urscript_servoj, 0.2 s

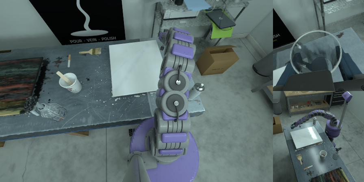R joints 6 22 8 16 -28 -3 17, 849 -214 152, 83 -18 -53, -21 -98 0, 70. Torso joints 176. Base. Camera 37 132 804, 44 -6 -90, -14 -99 0
servoj([0.1070, 0.3821, 0.1421, 0.2782, -0.4909, -0.0496, 0.3025])
rq_move(64)
set_torso([0.176])
set_base([0.000, 0.000, 0.0000])

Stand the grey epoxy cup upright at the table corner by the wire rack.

servoj([0.2597, 0.4114, 0.0339, 0.2409, -0.5563, -0.0300, 0.4964])
rq_move(69)
set_base([0.000, 0.000, 0.0025])
